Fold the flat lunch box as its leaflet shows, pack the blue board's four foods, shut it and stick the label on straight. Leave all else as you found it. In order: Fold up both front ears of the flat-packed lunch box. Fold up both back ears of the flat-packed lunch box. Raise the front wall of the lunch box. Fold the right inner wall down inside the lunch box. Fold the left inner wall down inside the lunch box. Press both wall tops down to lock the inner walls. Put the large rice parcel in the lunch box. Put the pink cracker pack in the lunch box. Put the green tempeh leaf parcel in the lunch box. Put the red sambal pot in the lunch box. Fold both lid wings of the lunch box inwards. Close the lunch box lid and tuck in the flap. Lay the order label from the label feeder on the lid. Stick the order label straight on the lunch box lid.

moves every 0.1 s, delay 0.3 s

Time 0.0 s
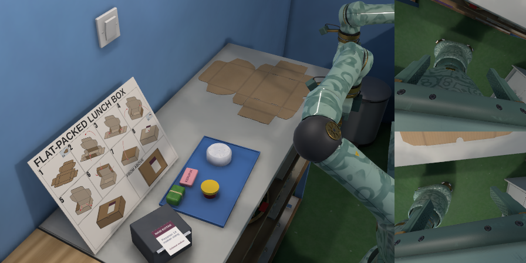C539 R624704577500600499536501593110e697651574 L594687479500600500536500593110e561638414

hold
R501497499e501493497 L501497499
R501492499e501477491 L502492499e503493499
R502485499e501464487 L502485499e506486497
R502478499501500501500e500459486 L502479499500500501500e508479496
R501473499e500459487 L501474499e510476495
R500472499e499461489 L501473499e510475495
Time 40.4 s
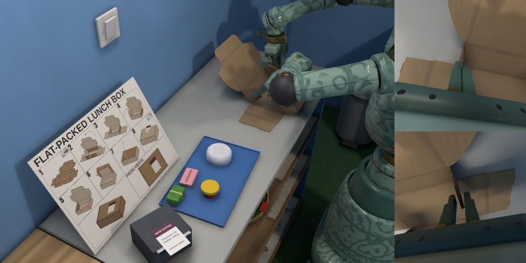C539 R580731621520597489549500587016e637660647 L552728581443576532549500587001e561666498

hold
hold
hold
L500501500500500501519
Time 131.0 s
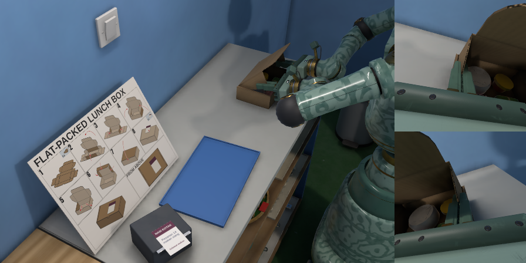C539 R578719620417519552554505584001e666697649 L554718583415523547547496588001e568683497

R508496496500500497500
R521491489500498494500
R525486491502495485500
R519483499504491475500e503481519
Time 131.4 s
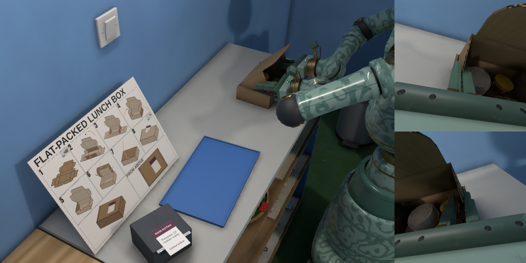C539 R578720620417520552554503584016e666697649 L554718583415522547547496588001e568683497

R511481506505488470500e496471523
R508481509505487467500e493468521
R508481509505486467500e489468516
R508479508505486467500e484466513
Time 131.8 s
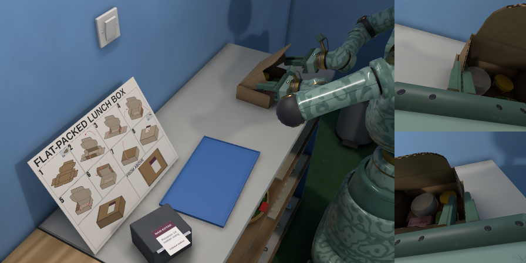C539 R586713617420540545544487589016e669691656 L554718583415522547548496588001e568683497

R505478506505484469500e484466511
R501476504505479472503
R499476501504475475500
R498475500503473476500
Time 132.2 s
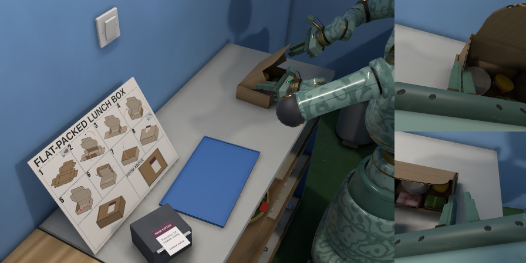C539 R590706621438570535514466593016e664678662 L554718583415522547548496588001e568683497

R496475499503473476500
R495475498504474477510
R492477491504473479500
R488481482503473482513e469479482
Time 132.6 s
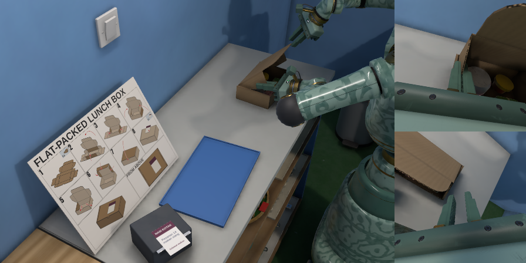C539 R589696622456588520467463587019e658664664 L554718583415522547548496588001e568683497

R480488474503475486500e465489474
R471495469502478490504e463497467
R469502473501485494500e468503468
R474508484e479509475
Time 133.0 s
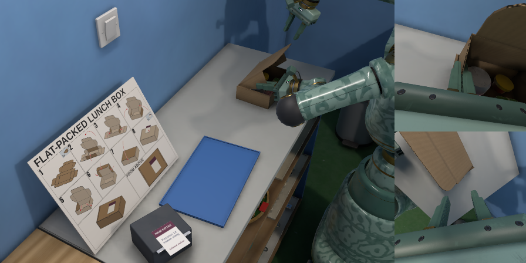C539 R585687617477596513428474564042e646655657 L554718583415522547548497588001e568683497

R484511493500499501500
R495513496 L501499500
R503514497
R506512497
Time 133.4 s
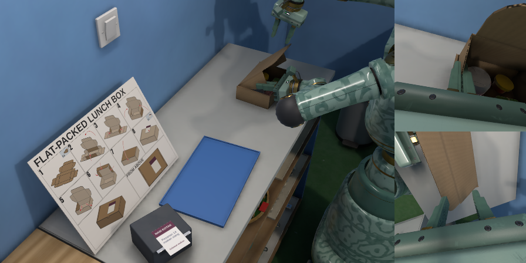C539 R574688607483598510416480550046e636656647 L554718583415522547548497588001e568683497

R507511497
R507511497
R506513497
R504515498
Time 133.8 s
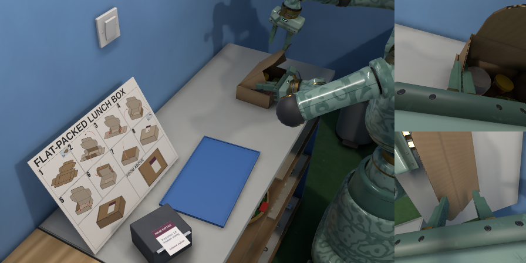C539 R573694606482598510416479550046e636660646 L554718583414522547548497588001e568683497

R502515499
R500515500501500500500
R498514502500500498500
R497513502498500496500
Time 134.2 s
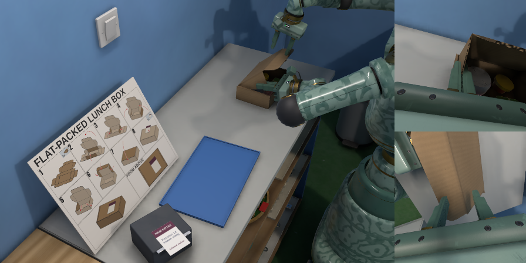C539 R576699605482598510416479550046e638665647 L554718583414521547548497588001e568683497

R496511502497500495500
R495510503497500495497 L501499500501500501500
R495510503496500494500
R494509504496501494492
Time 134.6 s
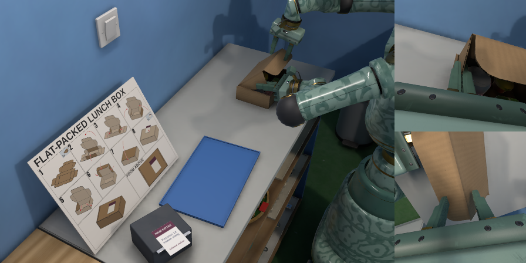C539 R575705605486599508415484550046e638668645 L554718583414521547547497588001e568683497

R495507503499501499500
R496507503504500507490e505514500 L501498500
R496506503508500512500
R497505503508500513494
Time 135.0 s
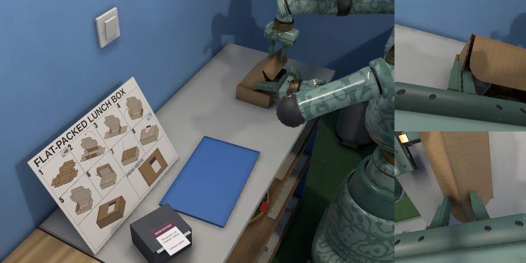C539 R573708606495600503414494551036e636668643 L554719583414521546547497588001e569684497

R497504503507500513500
R497504502507500512497
R498502502505501508500
R499502501
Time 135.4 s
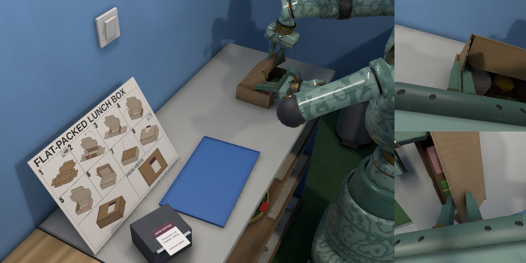C539 R571709607481598511416478550021e638672643 L554719583414520547547497588001e569684497

R499501501501500501500
R500501500
L501499499501500500513
R501501500500500500503
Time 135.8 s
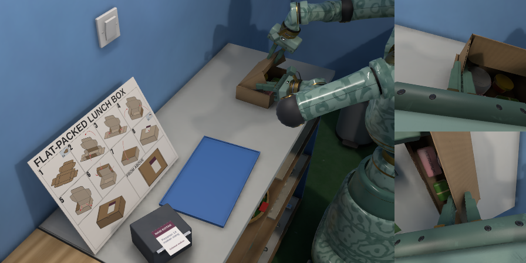C539 R570709608470594518420465548019e641675644 L554718583414521547547497588001e569684497

hold
hold
R500500500500500500497
hold
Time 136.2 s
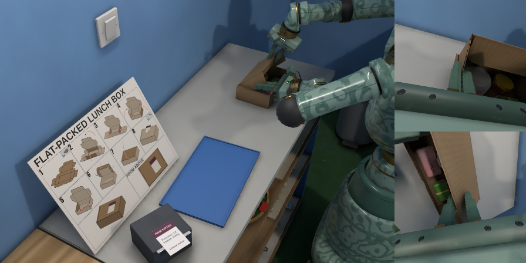C539 R570710608470594518419465547022e641675644 L554718583414521546547497588001e569684497

hold
L508498495
L518494486499500501503
L519491479492503502500e499499486
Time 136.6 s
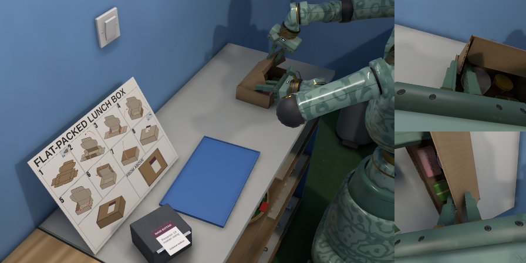C539 R570710608470594518419465547020e641675644 L554718583414521547547497588014e569684497

L509492476483506504503e491483483
R501501499501501502500 L498492475477508506500e487472481
R503503499502501504503 L492493475475508507500e487468480
R505505498504500506500 L491495466479509507500e489466471
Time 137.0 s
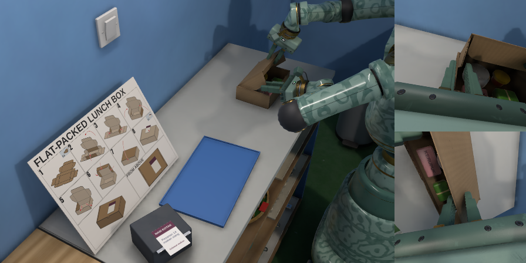C539 R570710608470594518419465547020e641675644 L560716577415523548550504587020e568682491

R505507498505500508500 L489497454485509506500e495465455
R506509497505500508500 L488499444490508506500e505470438
R506509497505500508500 L488499442492508506500e519478426
R506509497504500507500 L488500442492509506500e533482419
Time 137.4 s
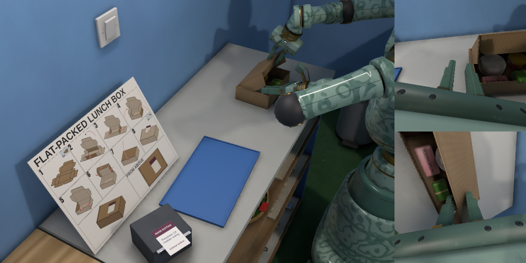C539 R571711608465591521421459547023e642677645 L558714566418530549557532576020e564672484

R505507497503500505500 L488500443491509506500e545483420
R503504498502500503500 L489500442491509507500e555482425
L489499442492509507500
R501500499 L488499443492509507500
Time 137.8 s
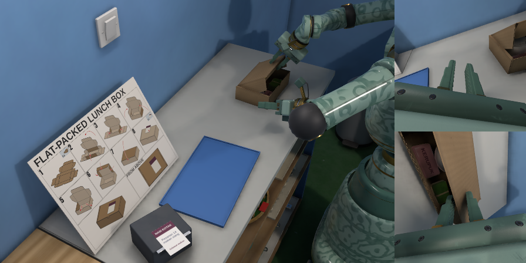C539 R573715606454585527427447543024e645682645 L553713543422530555562547563020e571662455

L488499444492509506503
L488500443492510506500
L489500444492510506500
L489500443491509507500
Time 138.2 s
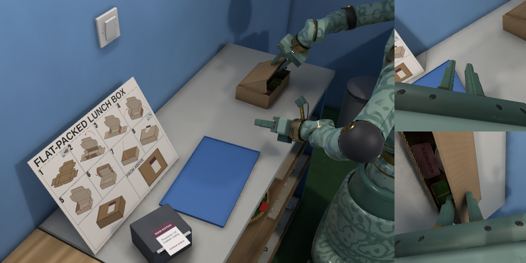C539 R574716606452583529429444542023e646683645 L547713516427530561564562546022e600650425

L489500443491509507500
L489501443491509506500
L489501443491509506500
L489500445492510506500
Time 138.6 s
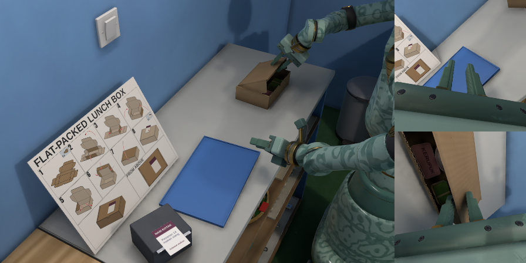C539 R574716606452583528428444542023e646683645 L543713495432531566563571531023e613645419

L489500444492510506500
L486500446491509507500
L480500449489509510500e488509503
L471500456487510514500e481517505
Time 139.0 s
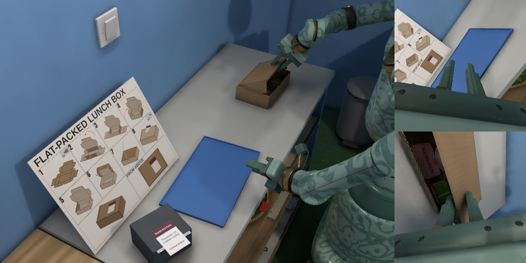C539 R574716606452583528428444542023e646683645 L538714470438534570559580513023e615638419

L461500461484512520500e473525509
L461500469485510520500
L467500478488508517500
L479499487492504511500
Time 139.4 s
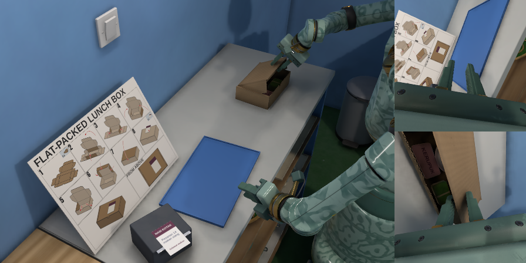C539 R574716606452583528428444542023e646683645 L530714448443537573547588492023e609640420

L490499495
L498499500499500502500
hold
R500500500500500500506
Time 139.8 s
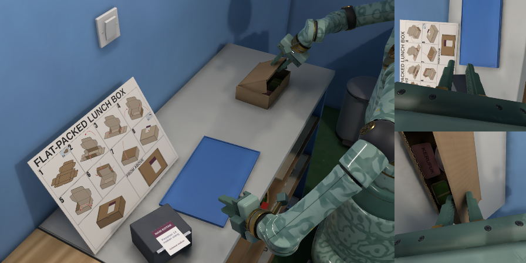C539 R574716606452583528428444542023e646683645 L517714438444538574524593471023e599649425

R502504499501500502500
R505509497502500504505
R507513496503501505500
R507514496503501505500 L500499500
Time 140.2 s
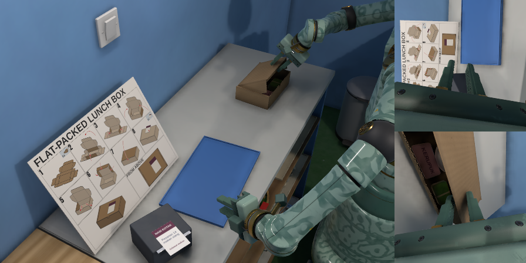C539 R574716606452583528428444542030e646683645 L516714438443537573522593470023e599650425

R506510497497500496500
R506505498489500482511
R505501498485500474500
R506504496484500474510 L500500500
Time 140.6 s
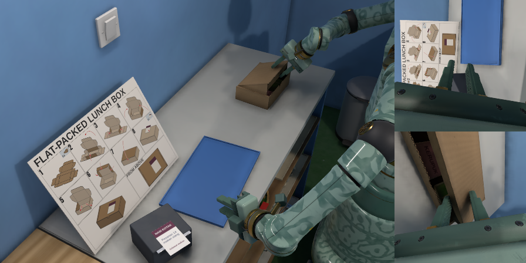C539 R576721604447579532433439541035e649687645 L516714438443537573522593470023e599650425

R508506494486500478500
R508509494488500483506
R507509496491500486500
R506508497493500488500
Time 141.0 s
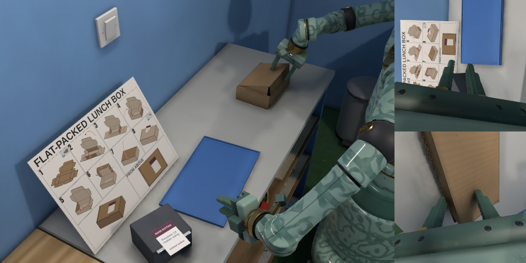C539 R579723603477596514417473550056e644682643 L516714438443537573522593470023e598650425

R504505498495500491500
R502504499497500495500
R501503500
hold
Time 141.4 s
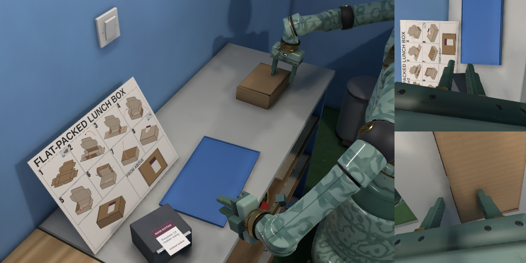C539 R581726601497600502414496551063e642681642 L516714438443537573522593470023e598650425

hold
R500490500
R500479501499500499490
R496475505498500501500
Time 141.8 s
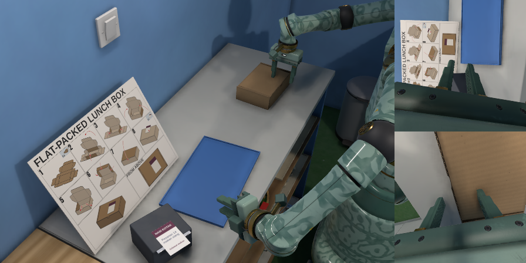C539 R581726601499600500414499551063e642681642 L516714438443537573522593470023e598650425

R491479509497500502478
R486484514496500503500
R482488518495500504485e501501500
R480490520495500505500
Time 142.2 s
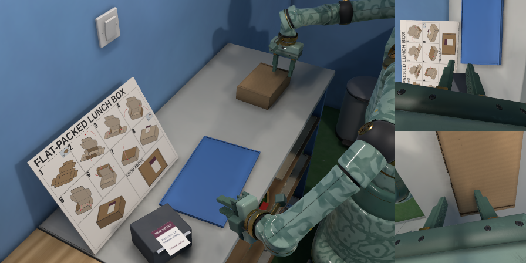C539 R580719602499600499414500551039e640677643 L516714438443537573522593470023e598650425

R480490519495500505486
R480490519495500505500
R480490519495500505492
R484492515496500504500
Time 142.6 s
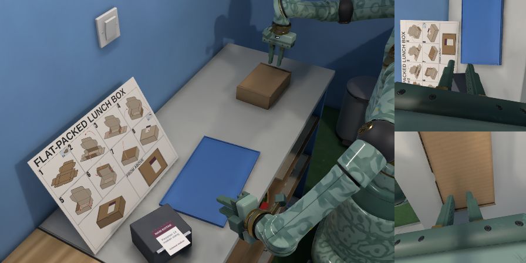C539 R571713611493599490414499551008e640676644 L516714438443537573522593470023e598649425

R489494511497500503500
R494496505
R498498502
hold
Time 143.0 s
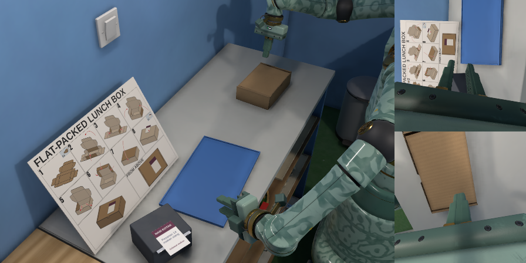C539 R565710617488598484414498551000e640675644 L516714438443537573522593470023e598649425

R501500500
hold
R501500501
R502500502 B500502500
R503500503 B500504500
R503499504 B500505500
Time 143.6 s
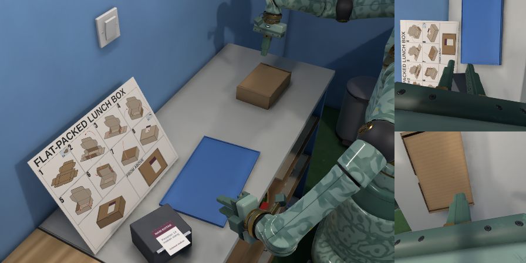C539 R564710618487598484414497551000e639674644 L516714438443537573522593470023e598649425

R503499506 B500507500
R505499507 B500508500
R506500508 B500509500
R506500509 B501511500
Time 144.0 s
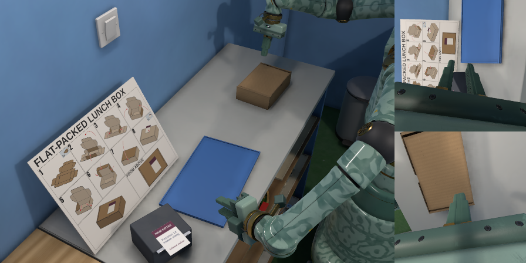C539 R564710618487598484414497551000e639674643 L515714437443537573522593470023e598649424

R507500510 B501512500
R507499511 B500513500
R508499512 B500514500
R509499513 B500515500
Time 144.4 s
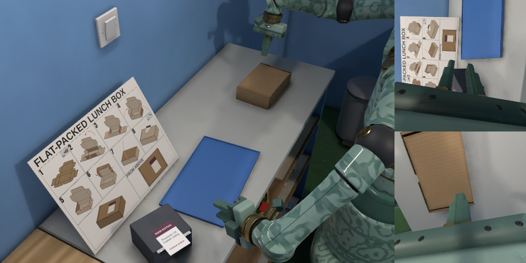C539 R564710618487598484414497551000e640675642 L513713433443537573522593470023e595649420

R508500513 B501516500
R508500514 B501516500
R509500514 B500517500
R510500515 B500517500
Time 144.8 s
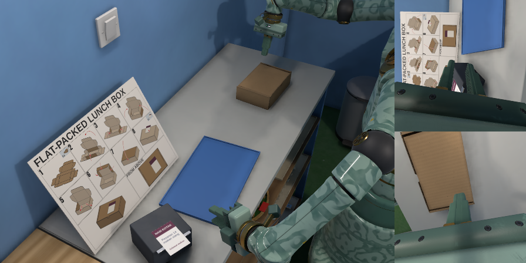C539 R564710618487598484414497551000e640675641 L510713429443537573522593470023e593649416

R510499514 B500517500
R509499515 B501517500
R509500514 B501517500
R509500515e509503505 B500517500
